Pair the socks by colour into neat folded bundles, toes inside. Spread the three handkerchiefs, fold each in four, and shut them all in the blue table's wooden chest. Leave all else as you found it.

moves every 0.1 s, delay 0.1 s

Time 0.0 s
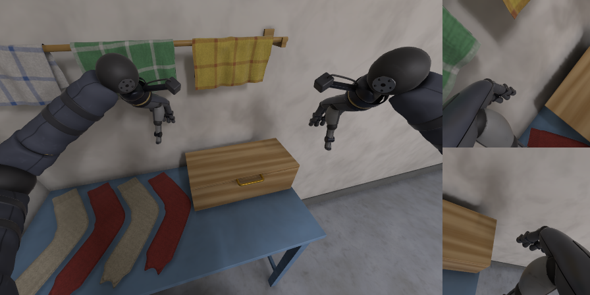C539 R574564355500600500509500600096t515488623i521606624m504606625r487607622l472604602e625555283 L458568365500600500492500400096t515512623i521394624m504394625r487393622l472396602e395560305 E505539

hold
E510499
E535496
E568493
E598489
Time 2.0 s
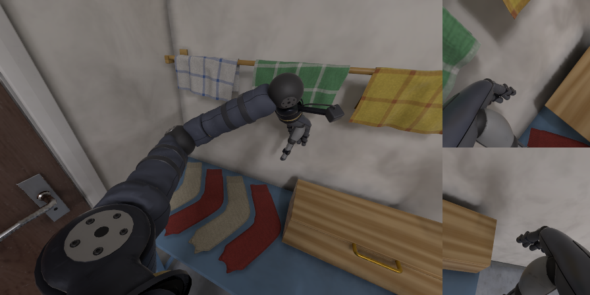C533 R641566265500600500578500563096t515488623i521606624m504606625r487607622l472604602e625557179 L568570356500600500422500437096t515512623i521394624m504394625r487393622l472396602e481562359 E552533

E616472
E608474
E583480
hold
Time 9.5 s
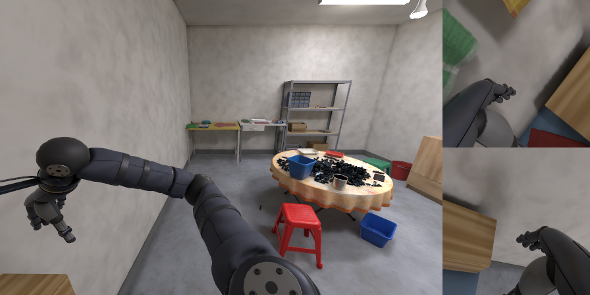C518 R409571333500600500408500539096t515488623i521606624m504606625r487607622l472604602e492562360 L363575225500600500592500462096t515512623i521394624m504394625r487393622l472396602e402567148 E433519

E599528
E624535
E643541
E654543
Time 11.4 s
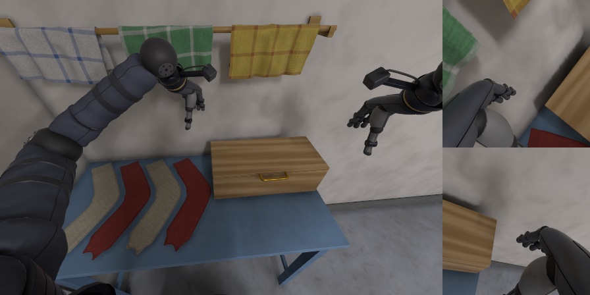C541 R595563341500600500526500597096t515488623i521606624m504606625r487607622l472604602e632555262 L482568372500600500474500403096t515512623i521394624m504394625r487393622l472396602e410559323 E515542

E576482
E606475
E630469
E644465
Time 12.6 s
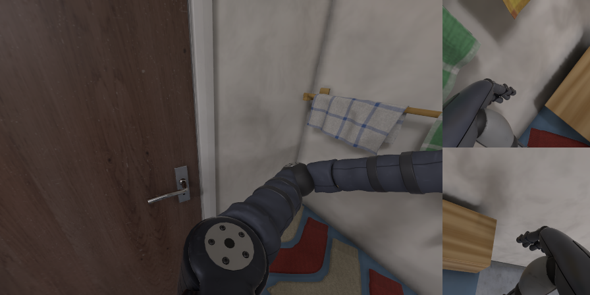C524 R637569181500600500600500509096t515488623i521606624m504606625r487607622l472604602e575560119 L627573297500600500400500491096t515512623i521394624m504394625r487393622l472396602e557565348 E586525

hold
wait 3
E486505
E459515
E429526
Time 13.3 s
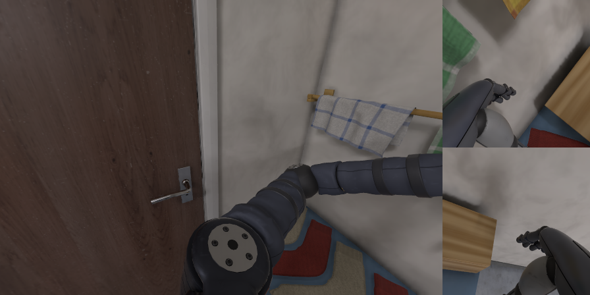C525 R638569184500600500599500511096t515488623i521606624m504606625r487607622l472604602e578560121 L625573301500600500401500488096t515512623i521394624m504394625r487393622l472396602e554565350 E584526

E409533
E410532
E432524
hold
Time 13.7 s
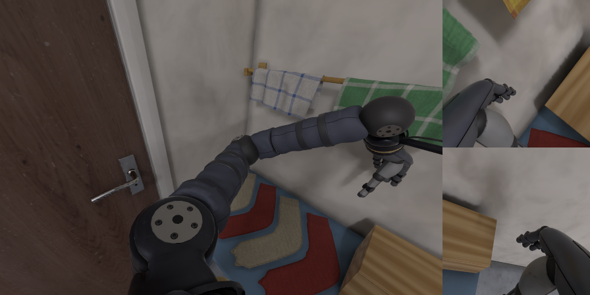C532 R645566236500600500589500546096t515488623i521606624m504606625r487607622l472604602e612557156 L592570341500600500411500454096t515512623i521394624m504394625r487393622l472396602e508562361 E563533

hold
hold
hold
hold
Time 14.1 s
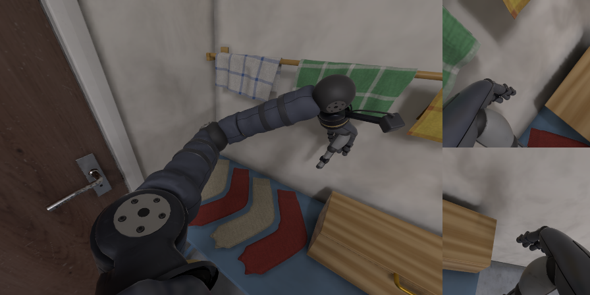C534 R644566249500600500584500554096t515488623i521606624m504606625r487607622l472604602e618557166 L582570348500600500416500446096t515512623i521394624m504394625r487393622l472396602e496561361 E558535

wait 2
R497505497 L498505499t500492501i500508501m500508500r500508500l500506503
R494511493 L496511497t500489501i500512501m500512500r500512500l500509505
R491518490 L493516496t500488501i500513501m500512500r500512500
R489523487 L492520495t500488500i500511500m500512500r500512500l501506503
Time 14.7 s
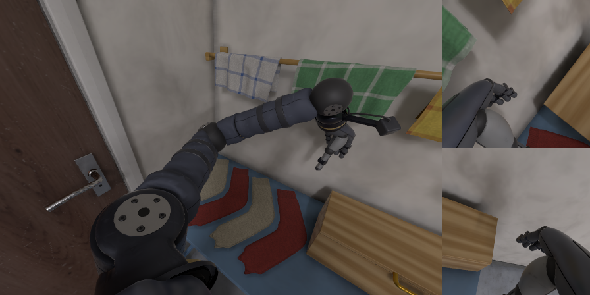C534 R642569247500600500584500554096t515488623i521606624m504606625r487607622l472604602e617559162 L581573348500600500416500446084t515503624i521405625m504403625r488403622l472402606e493564362 E558535

R488524486 L491523494t500498500i500501500m500501500r500506500l501505502
R488524486 L491523495t500489500i500505500m500503500r500506500l500507502
R488525486 L491522495t500496500i500502500m500504500l500502501
R489524487 L492522495t500496500i500504500m500505500r500504500l500504501
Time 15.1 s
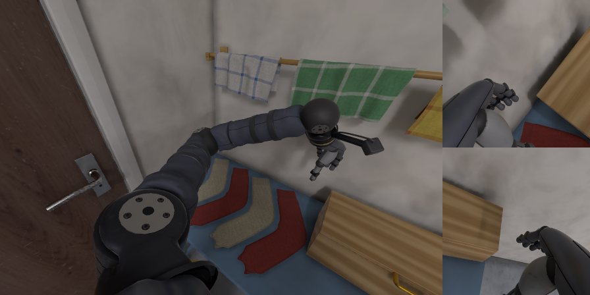C534 R637580241500600500584500554096t515488623i521606624m504606625r487607622l472604602e613563152 L577583345500600500416500446067t515493625i521412626m504409625r488412622l472410609e487568362 E558535

R491519489 L493518496t500499500i500503500m500505500
R494514492 L495513497t500489500i500505500m500502500
R497507496 L497506499t500499500i500502500m500502500
R499502499 L499502499t500492500i500504500m500503500
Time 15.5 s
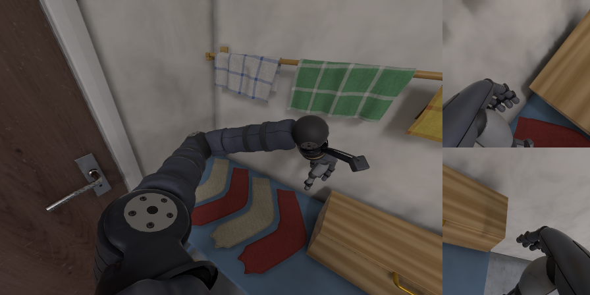C534 R634588237500600500584500554096t515488623i521606624m504606625r487607622l472604602e610564146 L574590344500600500416500446055t515486625i521417626m504415625r488415622l473413610e484571362 E558535

Lt500505500i500499500m500501500
hold
hold
B500500495
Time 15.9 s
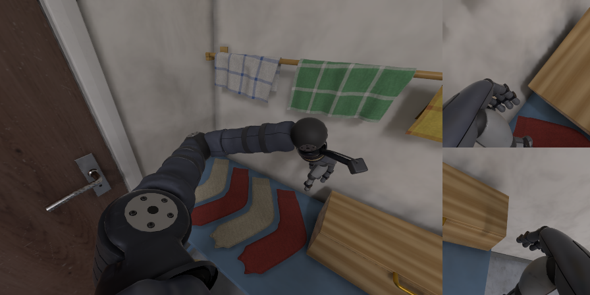C534 R634588237500600500584500554096t515488623i521606624m504606625r487607622l472604602e610564146 L574590344500600500416500446058t515489625i521416626m504416625r488415622l473413610e484571362 E558535

B500500486
B500500475
R500500498 L501499499 B500500466
B500500457
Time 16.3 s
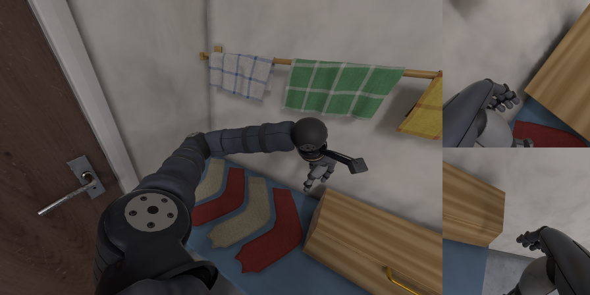C534 R634588237500600500584500554096t515488623i521606624m504606625r487607622l472604602e608564144 L574590344500600500416500446059t515490625i521416626m504416625r488415622l473413610e486571361 E558535

L501500499 B500500449
B500500442
R500500499 B500500436
B500500430
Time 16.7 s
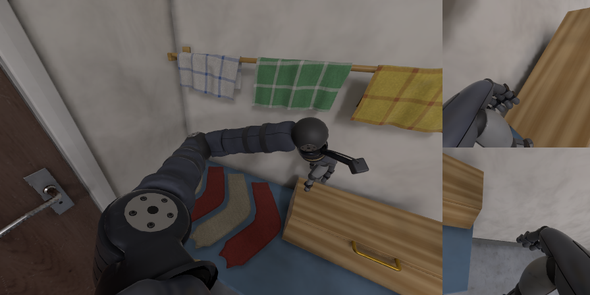C534 R634588237500600500584500554096t515488623i521606624m504606625r487607622l472604602e607564143 L574590343500600500416500446059t515490625i521416626m504416625r488415622l473413610e488571362 E558535

L500499499 B500500426
R500500499 B500500423
B500500422
L500500500 B500500422
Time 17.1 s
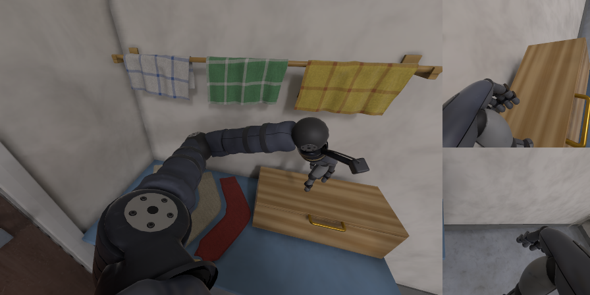C534 R634588236500600500584500554096t515488623i521606624m504606625r487607622l472604602e609564146 L574590343500600500416500446059t515490625i521416626m504416625r488415622l473413610e485571361 E558535

B500500422
B500500424
B500500428
B500500432
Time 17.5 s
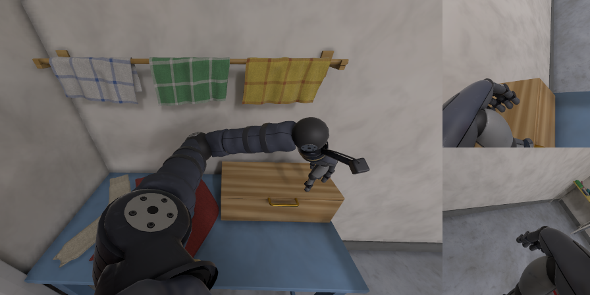C534 R634588236500600500584500554096t515488623i521606624m504606625r487607622l472604602e607564143 L575590343500600500416500446059t515490625i521416626m504416625r488415622l473413610e488571362 E558535

B500500438
B500500445
B500500453
B500500461
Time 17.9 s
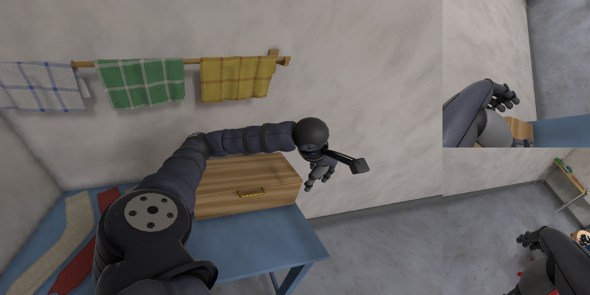C534 R634588236500600500584500554096t515488623i521606624m504606625r487607622l472604602e608564144 L575590343500600500416500446059t515490625i521416626m504416625r488415622l473413610e487571362 E558535

R499500501 L499500501 B500500470
R499500502 B500500479
L499500501 B500500489
R500499501 L498500501 B504500497
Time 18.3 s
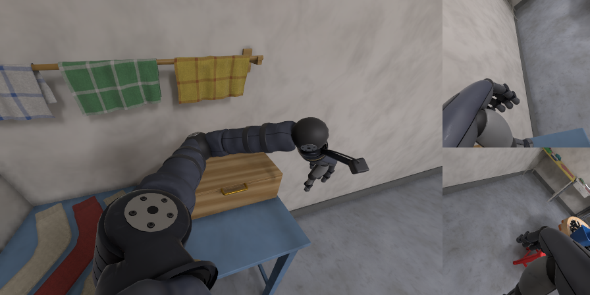C534 R633588237500600500584500554096t515488623i521606624m504606625r487607622l472604602e609564146 L574590344500600500416500446059t515490625i521416626m504416625r488415622l473413610e485571362 E558535

R500499501 B515500501
B529500501
B543500501
B552500501
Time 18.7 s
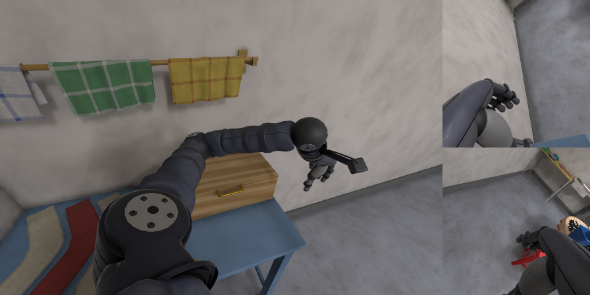C534 R634587237500600500585500553096t515488623i521606624m504606625r487607622l472604602e613564149 L574590344500600500416501446059t515490625i521416626m504416625r488415622l473413610e488571364 E558535

B555500501
B553500500
B546500500
B535500500
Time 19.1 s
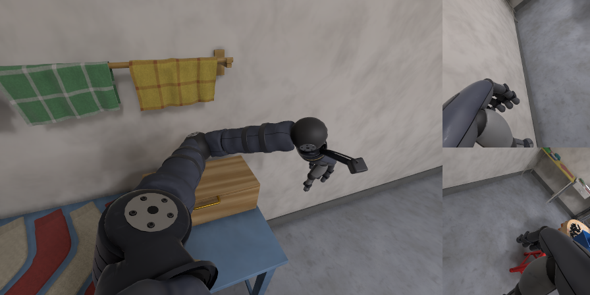C534 R633588237500600500584500554096t515488623i521606624m504606625r487607622l472604602e611564147 L574591344500600500416500446059t515490625i521416626m504416625r488415622l473413610e485571362 E558535

B521500500
B507500501
B499500506
B498500514
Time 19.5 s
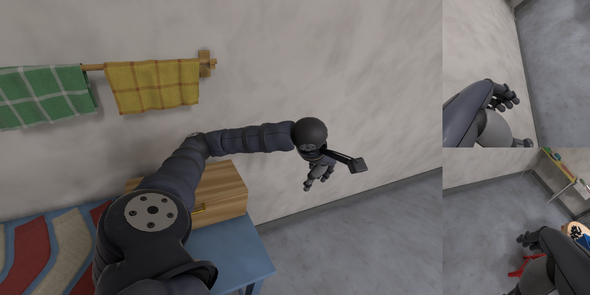C534 R633588237499600500584501554096t515488623i521606624m504606625r487607622l472604602e609564146 L574591344500600500416499446059t515490625i521416626m504416625r488415622l473413610e483571361 E558535

B500500522
B500500529
R501501502 B500500536
B500500543
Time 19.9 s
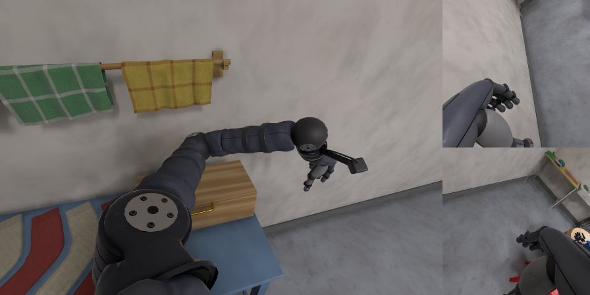C534 R633588237500600500584500554096t515488623i521606624m504606625r487607622l472604602e610564148 L574591344500600500416500446059t515490625i521416626m504416625r488415622l473413610e481571361 E558535

R498499500 L497499500 B500500549
B500500555
B500500561
R500500501 B500500566
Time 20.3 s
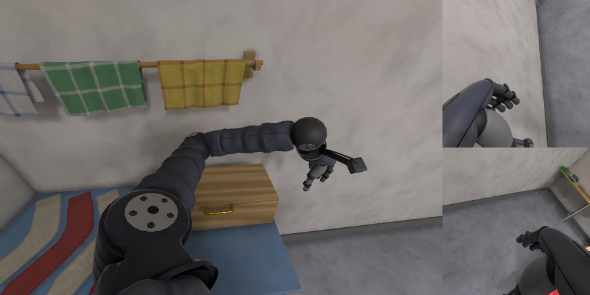C534 R633588237500600500584500554096t515488623i521606624m504606625r487607622l472604602e612564150 L574590344500600500416500446059t515490625i521416626m504416625r488415622l473413610e480571361 E558535

B500500570
B500500573
B500500576
R500500501 B500500579
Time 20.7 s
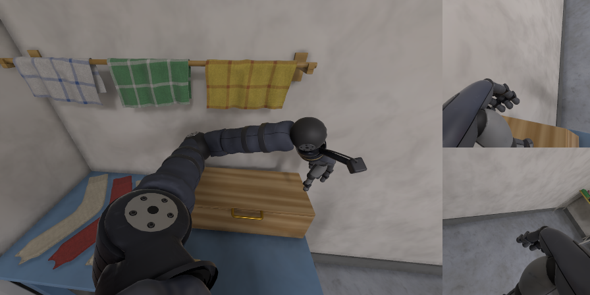C534 R633588237500600500584500554096t515488623i521606624m504606625r487607622l472604602e612564150 L574590344500600500416500446059t515490625i521416626m504416625r488415622l473413610e480571361 E558535

B500500581
L499500501 B500500581
B500500581
B500500581
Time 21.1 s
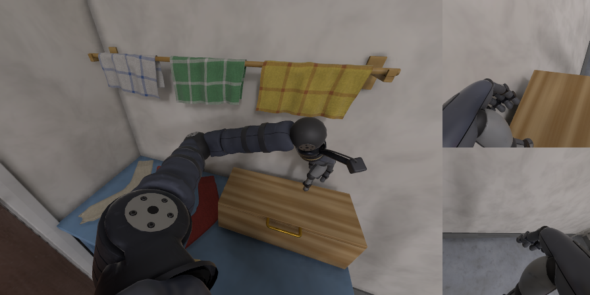C534 R633588237500600500584500554096t515488623i521606624m504606625r487607622l472604602e612564151 L574590344500600500416500446059t515490625i521416626m504416625r488415622l473413610e479571361 E558535

B500500579
B500500577
L500499499 B500500574
B500500570
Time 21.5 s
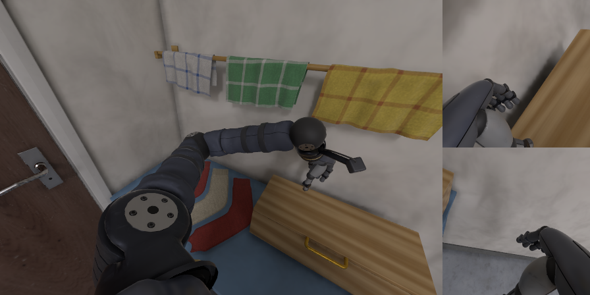C534 R633588237500600500584500554096t515488623i521606624m504606625r487607622l472604602e612564150 L574590344500600500416500446059t515490625i521416626m504416625r488415622l473413610e480571361 E558535

B500500565
R500500499 B500500561
B500500556
R500500499 B500500549
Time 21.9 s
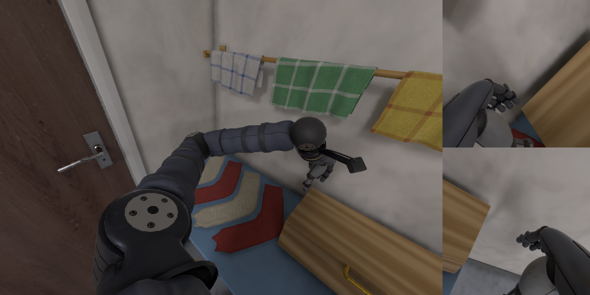C534 R633588237500600500584500554096t515488623i521606624m504606625r487607622l472604602e610564147 L574590344500600500416500446059t515490625i521416626m504416625r488415622l473413610e484571362 E558535

B500500542
L501500499 B500500536
R500500499 B500500529
R500500499 B500500522
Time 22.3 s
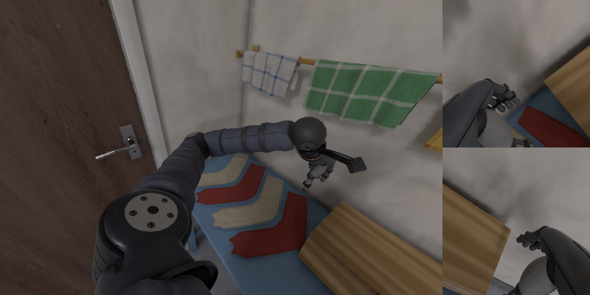C534 R634588237500600500584500554096t515488623i521606624m504606625r487607622l472604602e611564148 L574590344500600500416500446059t515490625i521416626m504416625r488415622l473413610e483571361 E558535

B500500514
R500500498 L501500499
hold
hold
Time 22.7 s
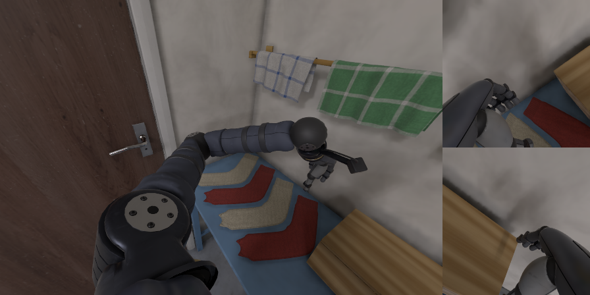C534 R634588237500600500584500554096t515488623i521606624m504606625r487607622l472604602e610564146 L574590344500600500416500446059t515490625i521416626m504416625r488415622l473413610e484571361 E558535

hold
hold
E499500
E485505
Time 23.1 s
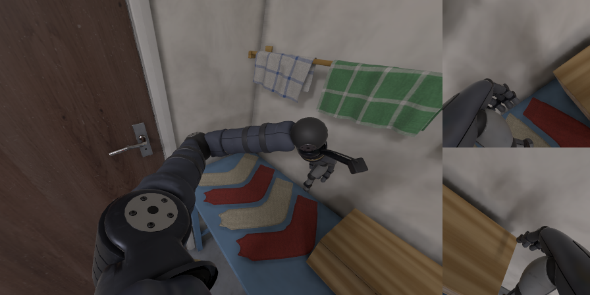C534 R634588237500600500584500554096t515488623i521606624m504606625r487607622l472604602e610564146 L574590344500600500416500446059t515490625i521416626m504416625r488415622l473413610e484571361 E558535

E458513
E425523
E402530
E397531
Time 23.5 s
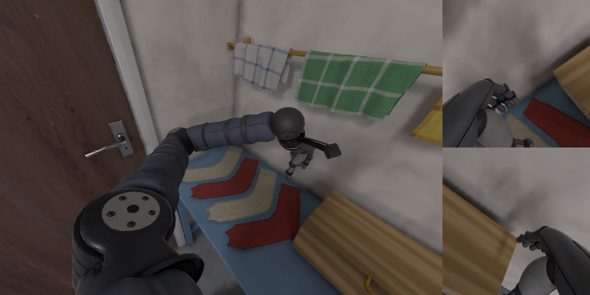C538 R630587264500600500572500570096t515488623i521606624m504606625r487607622l472604602e625563170 L550589357500600500429500430059t515490625i521416626m504416625r488415622l473413610e458570356 E546539

E413526
E444517
hold
hold
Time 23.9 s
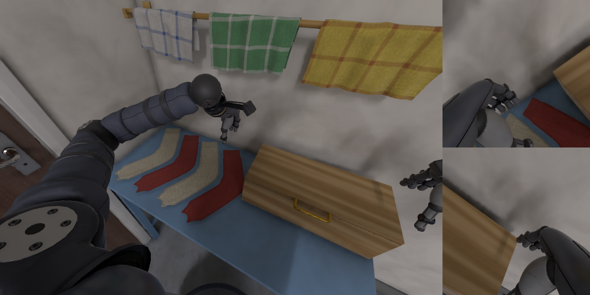C544 R611585307500600500544500590096t515488623i521606624m504606625r487607622l472604602e638561217 L504587366500600500457500410059t515490625i521416626m504416625r488415622l473413610e418568334 E526545

hold
hold
hold
hold
L495503504
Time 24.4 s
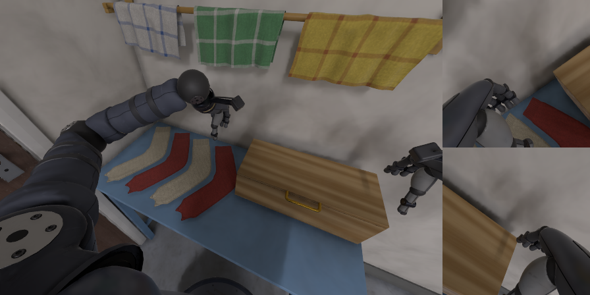C544 R609585309500600500542500591096t515488623i521606624m504606625r487607622l472604602e639561220 L501587366500600500459500409059t515490625i521416626m504416625r488415622l473413610e416568332 E525545

L489506508
L482510512
L478512516
L476513518
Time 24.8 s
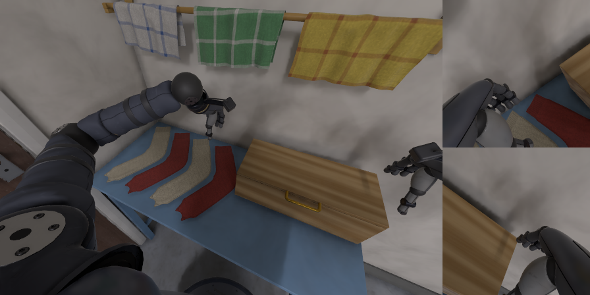C544 R609585309500600500542500591096t515488623i521606624m504606625r487607622l472604602e639561220 L494591372500600500459500409059t515490625i521416626m504416625r488415622l473413610e410568328 E525545

L476513518
L476513518
L477513518
L476513518
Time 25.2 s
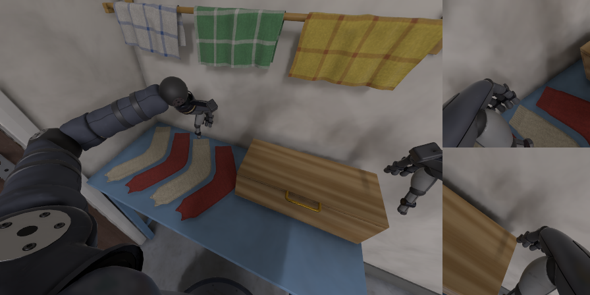C544 R609585309500600500542500591096t515488623i521606624m504606625r487607622l472604602e639561220 L484597380500600500459500409059t515490625i521416626m504416625r488415622l473413610e402567323 E525545

L476513518
L476512518
L476512518
L476512518
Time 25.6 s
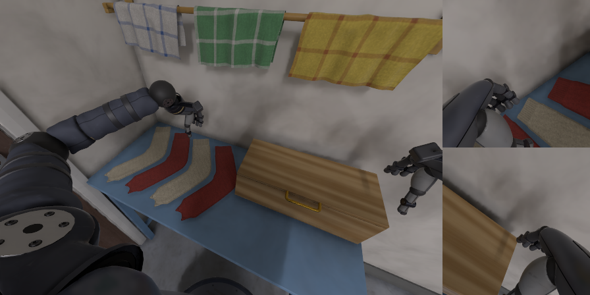C544 R609585309500600500542500591096t515488623i521606624m504606625r487607622l472604602e639561220 L473603388500600500459500409059t515490625i521416626m504416625r488415622l473413610e398566319 E525545

L477513517
L476512518
L476512519
L475511520
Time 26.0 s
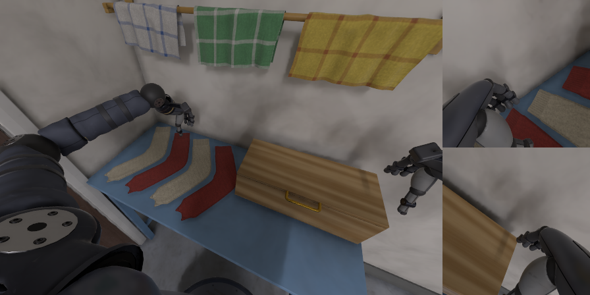C544 R609585309500600500542500591096t515488623i521606624m504606625r487607622l472604602e639561220 L462608396500600500459500409059t515490625i521416626m504416625r488415622l473413610e395566317 E525545

L474510520
L473509520
L472509521e500497501
L473509522e502499502
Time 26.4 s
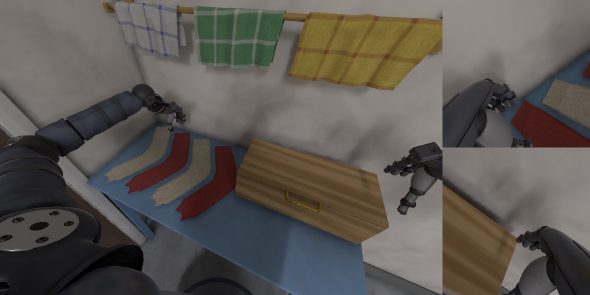C544 R609585309500600500542500591096t515488623i521606624m504606625r487607622l472604602e639561220 L450613405500600500459500409059t515490625i521416626m504416625r488415622l473413610e395566317 E525545

L473509521501499500500
L474510520
L475510520
L477511519
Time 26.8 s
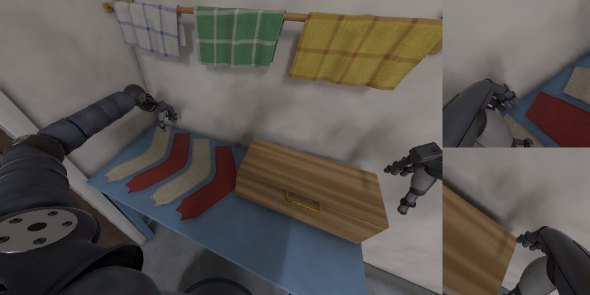C544 R609585309500600500542500591096t515488623i521606624m504606625r487607622l472604602e639561220 L438617414500600500459500409059t515490625i521416626m504416625r488415622l473413610e398568319 E525545

L479512518
L481513516
L484515514
L487520512
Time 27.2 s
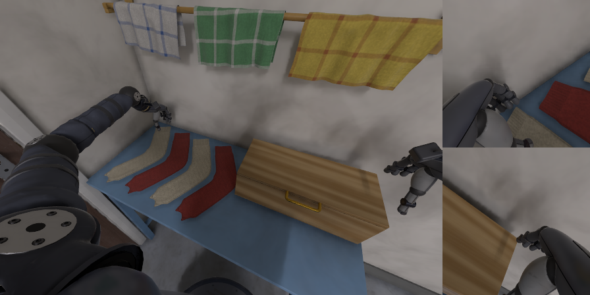C544 R609585309500600500542500591096t515488623i521606624m504606625r487607622l472604602e639561220 L429623421500600500459500409059t515490625i521416626m504416625r488415622l473413610e403571322 E525545

L490523510
L493522507
L496518504
L498510501
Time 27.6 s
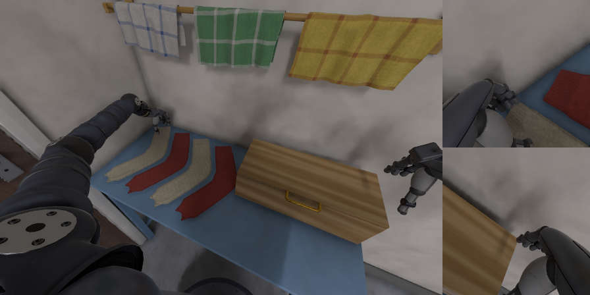C544 R609585309500600500542500591096t515488623i521606624m504606625r487607622l472604602e639561220 L426633425500600500459500409059t515490625i521416626m504416625r488415622l473413610e409575325 E525545

hold
L500499500
hold
L500500500
L500502500
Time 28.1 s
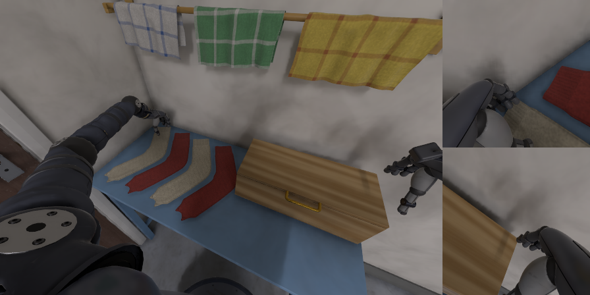C544 R609585309500600500542500591096t515488623i521606624m504606625r487607622l472604602e639561220 L426633425500600500459500409059t515490625i521416626m504416625r488415622l473413610e409575325 E525545

L500504500
L500506500
L499506500
L499505501
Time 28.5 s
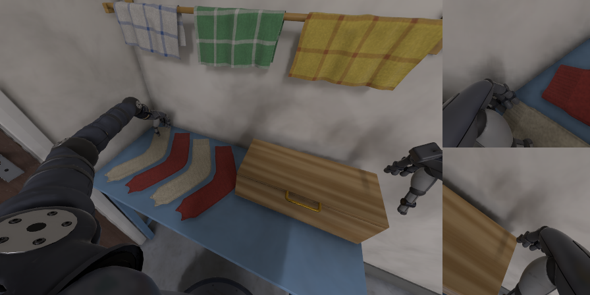C544 R609585309500600500542500591096t515488623i521606624m504606625r487607622l472604602e639561220 L426636425500600500459500409059t515490625i521416626m504416625r488415622l473413610e410576325 E525545

L500505501
L500505500
L499505500
L500505500
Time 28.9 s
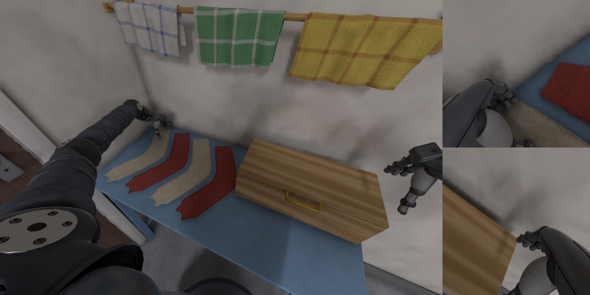C544 R609585309500600500542500591096t515488623i521606624m504606625r487607622l472604602e639561220 L425638425500600500459500409059t515490625i521416626m504416625r488415622l473413610e411577326 E525545

L500505500
L500506500
L500500500
Lm500499500
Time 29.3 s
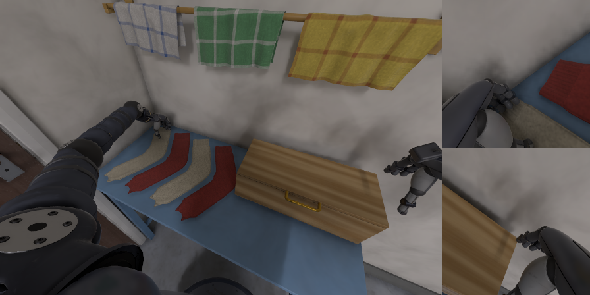C544 R609585309500600500542500591096t515488623i521606624m504606625r487607622l472604602e638561221 L425639426500600501460501409060t515491625i521416626m504416625r488415622l473413610e412578327 E525545

hold
hold
hold
hold
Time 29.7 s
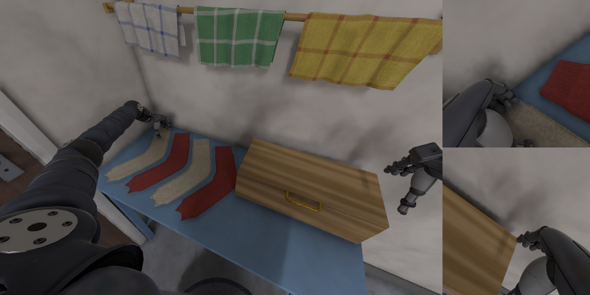C544 R609585309500600500542500591096t515488623i521606624m504606625r487607622l472604602e639561220 L425639425500600500459500409060t515491625i521416626m504416625r488415622l473413610e411577326 E525545

hold
L499501499
L499502499t499500499
L500503500
hold
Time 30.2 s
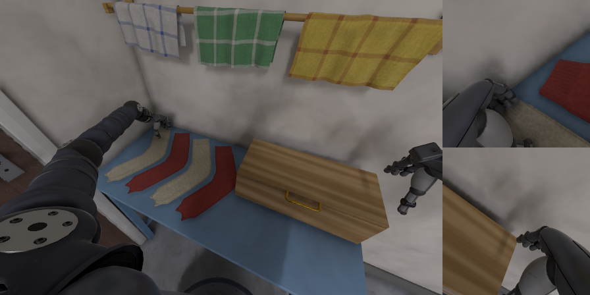C544 R609585309500600500542500591096t515488623i521606624m504606625r487607622l472604602e639561220 L425639425500600500459500409060t515490624i521416626m504415625r488415622l473413610e411578326 E525545

L500503500
L500504500
Lm500500501
Lt500500501
hold
Lt500499501m500499501
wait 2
